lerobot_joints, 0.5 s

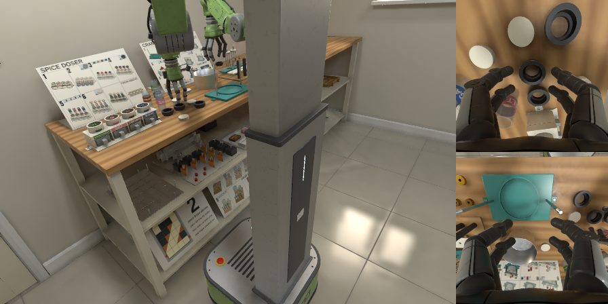R joints 21 -4 73 47 114 155 2, 504 -360 1049, 1 0 -100, 0 100 0, 62, tips 18 -39 147, 18 39 147, -18 39 147, -18 -39 147. L joints -34 29 40 16 32 -103 51, 544 -110 909, 0 0 -100, -96 26 0, 61, tips 18 38 146, 18 -38 146, -18 -38 146, -18 39 146. Torso joints 808. Base. Camera -460 614 1333, 59 -61 -53, -75 -65 -9
{"right_j1.pos": 20.9, "right_j2.pos": -3.7, "right_j3.pos": 73.0, "right_j4.pos": 46.8, "right_j5.pos": 113.6, "right_j6.pos": 155.4, "right_j7.pos": 2.5, "right_grip.pos": 49, "right_thumb_x.pos": 18.3, "right_thumb_y.pos": -38.8, "right_thumb_z.pos": 146.7, "right_index_x.pos": 18.4, "right_index_y.pos": 39.0, "right_index_z.pos": 147.0, "right_middle_x.pos": -18.4, "right_middle_y.pos": 38.8, "right_middle_z.pos": 147.0, "right_ring_x.pos": -18.4, "right_ring_y.pos": -38.9, "right_ring_z.pos": 146.9, "left_j1.pos": -33.7, "left_j2.pos": 29.3, "left_j3.pos": 40.3, "left_j4.pos": 15.9, "left_j5.pos": 32.0, "left_j6.pos": -103.2, "left_j7.pos": 50.7, "left_grip.pos": 48, "left_thumb_x.pos": 18.5, "left_thumb_y.pos": 38.5, "left_thumb_z.pos": 146.3, "left_index_x.pos": 18.4, "left_index_y.pos": -38.4, "left_index_z.pos": 146.1, "left_middle_x.pos": -18.4, "left_middle_y.pos": -38.4, "left_middle_z.pos": 146.4, "left_ring_x.pos": -18.4, "left_ring_y.pos": 38.5, "left_ring_z.pos": 146.4, "t1.pos": 807.5, "forward.pos": 0.0, "left.pos": 0.0, "turn_left.pos": 0.0}

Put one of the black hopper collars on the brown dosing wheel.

{"right_j1.pos": 20.9, "right_j2.pos": -3.7, "right_j3.pos": 73.0, "right_j4.pos": 46.8, "right_j5.pos": 113.6, "right_j6.pos": 155.4, "right_j7.pos": 2.5, "right_grip.pos": 49, "right_thumb_x.pos": 18.3, "right_thumb_y.pos": -38.1, "right_thumb_z.pos": 146.7, "right_index_x.pos": 18.4, "right_index_y.pos": 39.4, "right_index_z.pos": 147.0, "right_middle_x.pos": -18.4, "right_middle_y.pos": 39.1, "right_middle_z.pos": 147.1, "right_ring_x.pos": -18.4, "right_ring_y.pos": -39.2, "right_ring_z.pos": 147.0, "left_j1.pos": -33.2, "left_j2.pos": 31.3, "left_j3.pos": 34.1, "left_j4.pos": 16.2, "left_j5.pos": 29.8, "left_j6.pos": -97.5, "left_j7.pos": 47.1, "left_grip.pos": 48, "left_thumb_x.pos": 18.5, "left_thumb_y.pos": 38.6, "left_thumb_z.pos": 146.3, "left_index_x.pos": 18.4, "left_index_y.pos": -38.7, "left_index_z.pos": 146.1, "left_middle_x.pos": -18.4, "left_middle_y.pos": -38.5, "left_middle_z.pos": 146.3, "left_ring_x.pos": -18.4, "left_ring_y.pos": 39.4, "left_ring_z.pos": 146.3, "t1.pos": 807.6, "forward.pos": -0.1, "left.pos": -0.1, "turn_left.pos": 0.0}
